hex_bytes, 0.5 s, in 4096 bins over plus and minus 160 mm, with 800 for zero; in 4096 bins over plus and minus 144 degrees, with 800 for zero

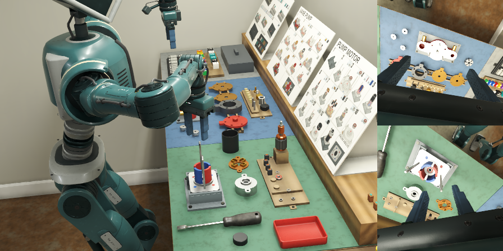R -26 657 1256, 0 100 1, -75 0 67, 46. L -109 543 1814, 0 100 0, -16 0 99, 110. Base. Camera 845, -3 45 89, 100 8 0

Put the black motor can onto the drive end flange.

37094A9618008017FC588800800800800800800000800800800
